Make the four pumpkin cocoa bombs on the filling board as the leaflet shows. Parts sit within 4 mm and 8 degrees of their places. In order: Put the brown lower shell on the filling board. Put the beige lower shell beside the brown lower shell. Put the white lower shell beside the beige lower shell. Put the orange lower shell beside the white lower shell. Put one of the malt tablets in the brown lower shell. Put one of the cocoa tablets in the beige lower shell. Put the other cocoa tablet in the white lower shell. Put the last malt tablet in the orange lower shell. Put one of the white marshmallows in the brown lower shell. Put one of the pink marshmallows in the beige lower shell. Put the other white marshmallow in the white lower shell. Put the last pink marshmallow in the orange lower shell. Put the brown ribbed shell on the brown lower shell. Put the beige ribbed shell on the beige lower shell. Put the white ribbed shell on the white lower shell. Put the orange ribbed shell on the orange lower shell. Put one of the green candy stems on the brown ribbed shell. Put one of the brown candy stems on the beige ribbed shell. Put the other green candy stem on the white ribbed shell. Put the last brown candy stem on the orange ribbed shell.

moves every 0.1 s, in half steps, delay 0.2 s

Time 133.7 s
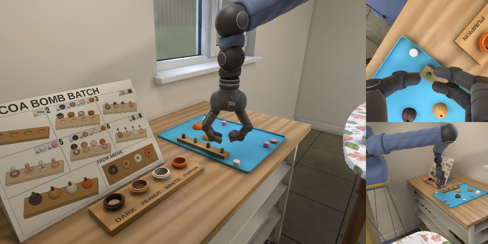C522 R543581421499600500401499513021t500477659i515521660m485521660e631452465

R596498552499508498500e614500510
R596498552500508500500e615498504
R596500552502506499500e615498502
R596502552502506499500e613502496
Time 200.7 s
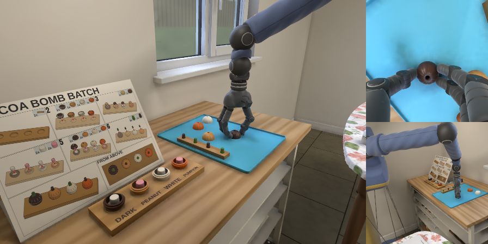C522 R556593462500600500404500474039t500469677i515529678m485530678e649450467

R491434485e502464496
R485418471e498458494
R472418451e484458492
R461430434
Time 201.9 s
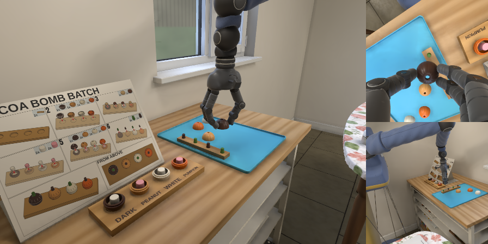C522 R533567424500600501404500473038t500469677i515529678m485530678e623435461

R445498406e420510476
R445498406e421510473
R445498406e421512470
R446498408e420514466
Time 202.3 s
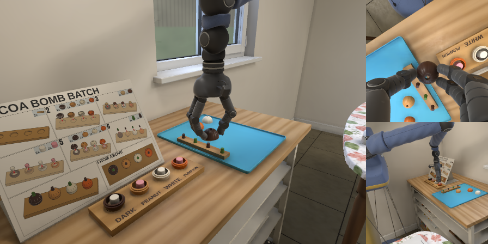C522 R521568404500600500404500473038t500469677i515529678m485530678e604436455

R443498410e419510461
R438498411e418510457
R434498412e418514453
R431498417e421512450
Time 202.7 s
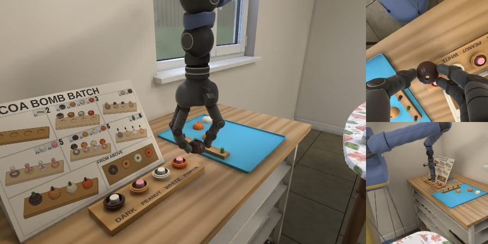C522 R509568385500600500404500473038t500469677i515529678m485530678e586438446

R426498424e419516444
R417498433e422516442
R410498446e429510441
R402498459
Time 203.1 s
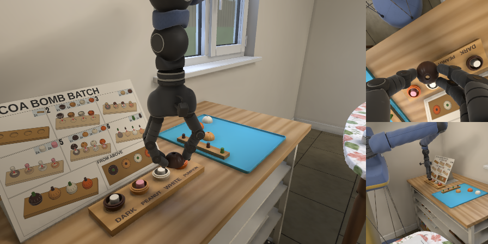C522 R490568367501600500404501473038t500469677i515529678m485530678e568440433

R398498476
R398502486
R407510494e446518443
R422518497e454520450
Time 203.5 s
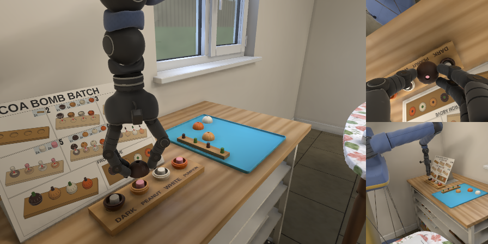C522 R471568363501600500404501473038t500469677i515529678m485530678e553443420

R453524498e472524471
R482528499e490522490
R498516501e496518498
R503502500e504504505
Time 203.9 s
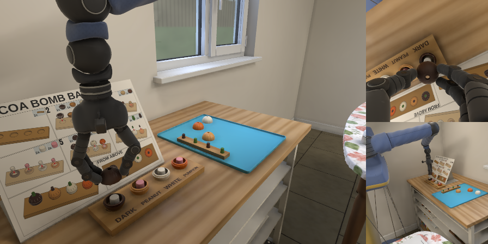C522 R460574362501600500404501473038t500469677i515529678m485530678e546447412

Re504500505
hold
R502498499
R504510492
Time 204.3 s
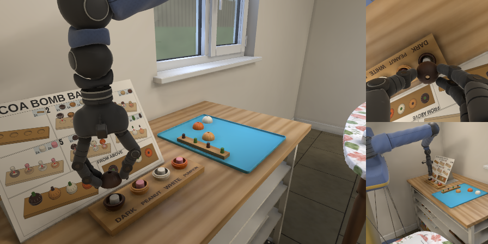C522 R460574363500600500404500473038t500469677i515529678m485530678e547447413

R507518487
R508530484
R507536487
R505536491
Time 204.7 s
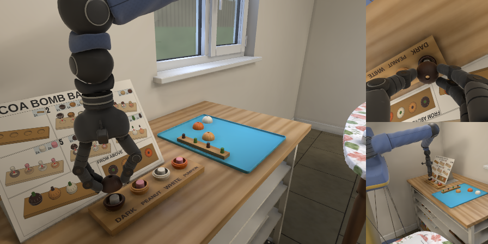C522 R461578361500600500404500473038t500469677i515529678m485530678e546450412

R503530498
R502520499
R502512499t500504499i500498500m500497499
R500504497t500501500i500499500m500499500
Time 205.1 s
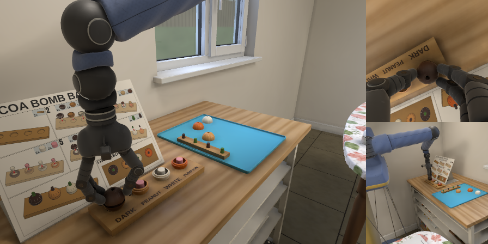C522 R461586360500600500404500473038t500469677i515529678m485530678e545455412

R500500497t500499500i500501500m500501500
R502500499t500498500i500502500m500502500
R502500499t500496500i500504500m500504500
Rt500496500i500504500m500504500
hold
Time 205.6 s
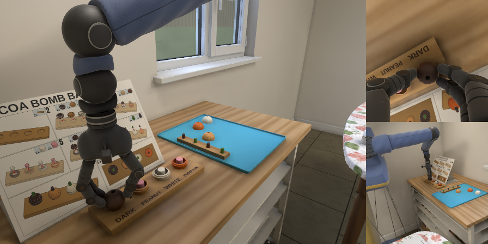C522 R461586360500600500404500473042t500467677i515531678m485532678e545456412

hold
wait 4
R503498500
hold
hold
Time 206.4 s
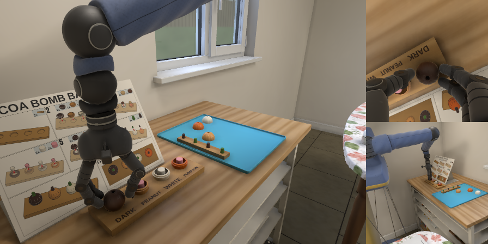C522 R461586360500600500404500473049t500464677i515534678m485535678e545456412

hold
R500480497
R503460500
R513438510500502500500e517456515
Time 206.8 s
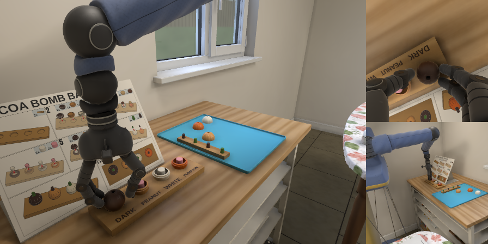C522 R461585360500600500404500473049t500464677i515534678m485535678e545455412

R528428524500504500500
R549434543500504500500
R565450558500506500500
R574470569500506500500e568474568
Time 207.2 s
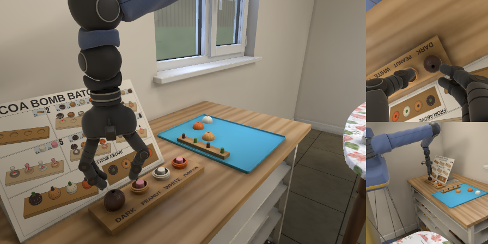C522 R467572365499600500403499475049t500464677i515534678m485535678e552445419

R575482571499506498500
R575490571500506497500
R575498571500506497500
R572498573500506500500e578494558
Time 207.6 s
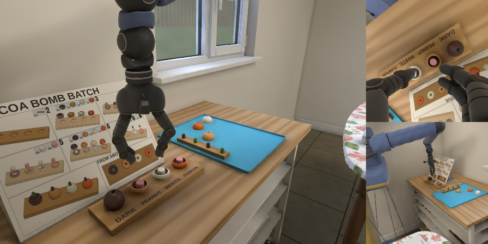C522 R483567380499600500402499479049t500464677i515534678m485535678e568441434

R570498577500506500500e576494552
R567496580500506497500e575492548
R563498581500508497500e576496545
R558498581500508500500e575498541
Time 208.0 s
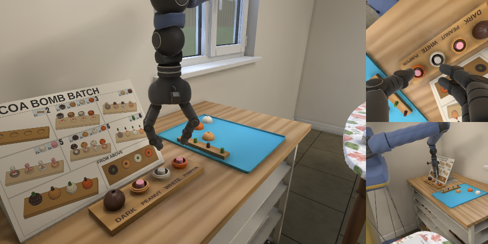C522 R498567398499600500401499484049t500464677i515534678m485535678e585439446

R556498585500506500500
R553496588502506499500
R552498589500506497500
R546498591502506499500e565498525
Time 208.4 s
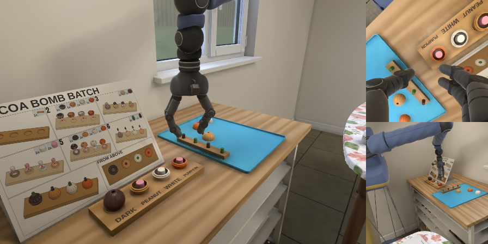C522 R511567417499600500401499489049t500464677i515534678m485535678e602438455

R541498592500508500500e559496520
R540500593500506500500
R541506592502506499500
R540518591502506499500
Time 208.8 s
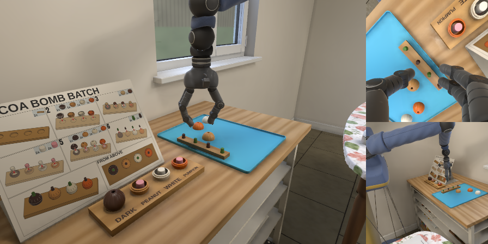C522 R520567437499600500400499494049t500464677i515534678m485535678e617437460

R536528586500506500500e538520513
R527544568
R518552546503504500500
R510548523
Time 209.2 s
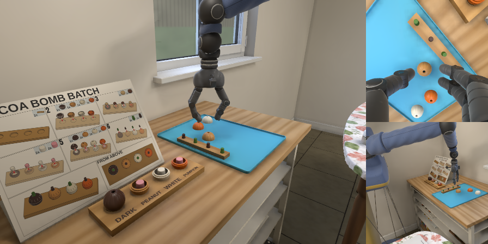C522 R528576457500600499400500498049t500464677i515534678m485535678e626441463

R504534505
R500516497
hold
hold
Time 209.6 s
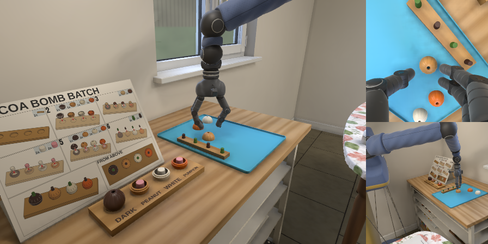C522 R529582459500600500400500499049t500464677i515534678m485535678e626447464

hold
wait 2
R498496497
R496496495
hold
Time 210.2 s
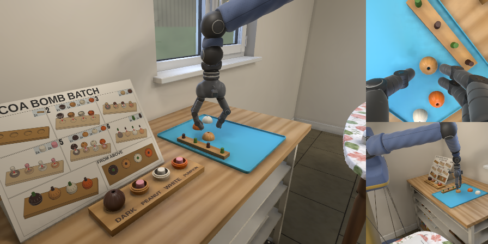C522 R529582459500600500400500499049t500464677i515534678m485535678e626447464

hold
hold
R499512496
R499526496e493518501
R499538496e490524500
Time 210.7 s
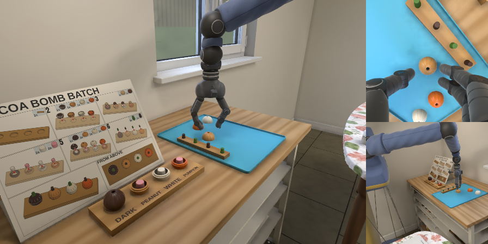C522 R529582459500600500400500499049t500464677i515534678m485535678e625447464

R498538497e490528500
R499532496e493526501
R500520497t500505500i500495500m500495500
R502508499t500506500m500494500
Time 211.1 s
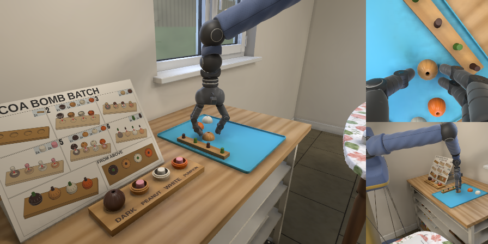C522 R528592458500600500400500499049t500464677i515534678m485535678e623452463

R499502498t500506500i500495500
R499500498t500506500i500495500m500494500
Rt500501500i500495500m500500499
R500498497t500504498i500498499m500497499
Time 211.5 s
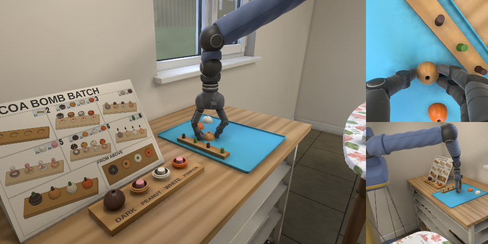C522 R528593458500600500400500499040t500468677i515530678m485531679e623453463

Rt500505498i500497499m500496499
R500496497i500498499
R500478497t500504499m500497499
R498456494
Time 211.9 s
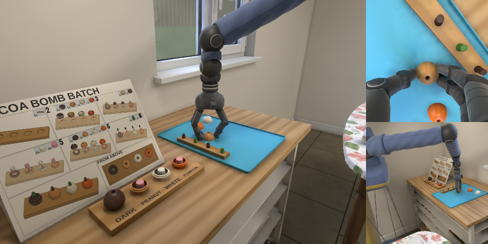C522 R528593458500600500400500499039t500469677i515529678m485530678e623453464

R488430481500504500500e500466497
R479414466500508500500e492456493
R464416444500508500500e476458488
R455432426499510498500e461470485
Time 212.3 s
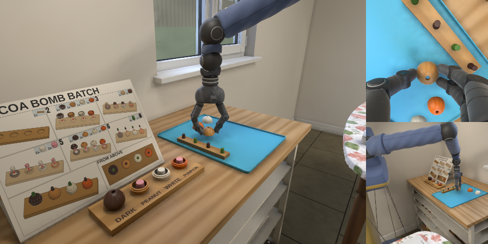C522 R527583456499600500400499501039t500469677i515529678m485530678e624445463

R445450416499510498500t500505499i500497499m500496499e445484482
R440466410500510500500e436496479
R439480405500510500500e428502475
R441490404500510500500e426508474
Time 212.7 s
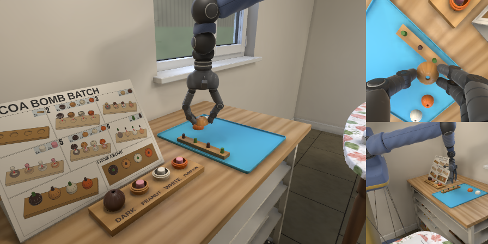C522 R517570441499600500400499508038t500469677i515529678m485530678e613440459

R440494403500510500500e424512470
R438496404500512500500e420514466
R437498402500512500500e422518465
R438498404500510500500e421518460
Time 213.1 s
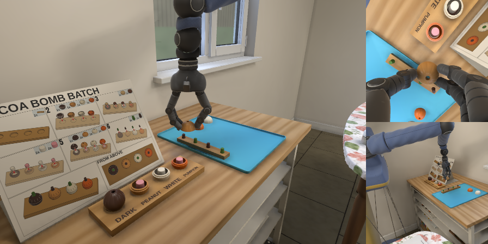C522 R502568418500600500401500517038t500469677i515529678m485530678e596441452

R438498404498510501500e425518459
R438500404498510501500e424518455
R441504404500510500500e424518450
R439504405501510502500
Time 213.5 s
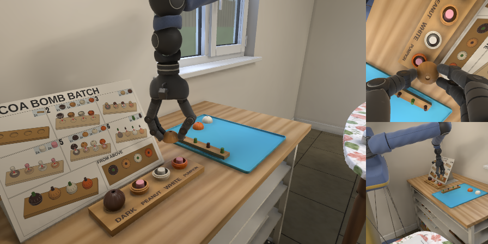C522 R490568400500600500403500524038t500469677i515529678m485530678e579444443

R444508412501508502500
R451516424500506500500
R471524449
R486526475e481520485
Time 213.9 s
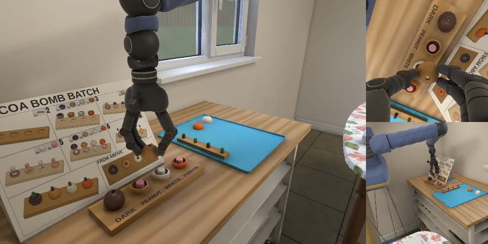C522 R477571379500600500405500531038t500469677i515529678m485530678e564449432

R497514492500500503500
hold
R503498500
hold
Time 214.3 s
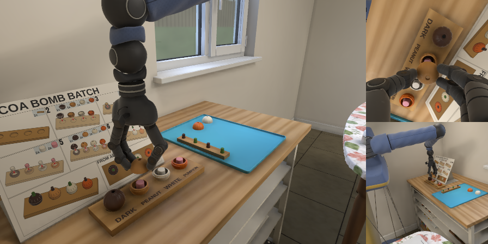C522 R475574376500600500405500531038t500469677i515529678m485530678e561451430

hold
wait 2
R502498499
hold
hold
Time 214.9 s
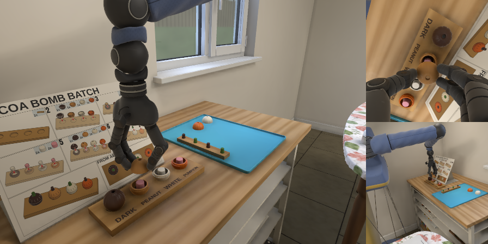C522 R475574376499600500405500531038t500469677i515529678m485530678e562451430

hold
R496516488
R492532481
R494542482
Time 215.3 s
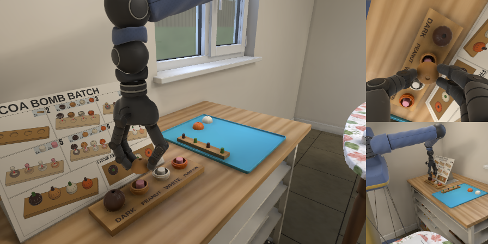C522 R475576376499600500405500531038t500469677i515529678m485530678e561452430

R495542491
R498536494
R500522497t500503499m500497500e494514492
R500508497t500501500i500499500m500499500
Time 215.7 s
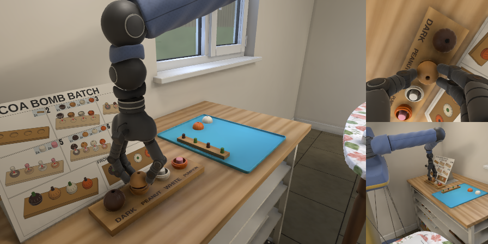C522 R474585374500600500405500531038t500469677i515529678m485530678e559459428

R500502497t500499500i500501500m500501500
Rt500498500i500503500m500502500
R502500499t500497500i500504500m500504500
Rt500496500i500504500m500504500
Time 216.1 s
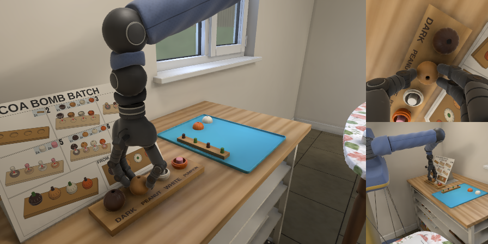C522 R474586374499600500405499531042t500467677i515531678m485532678e558459427

Rt500497500
Rm500501500
hold
hold
R500480497
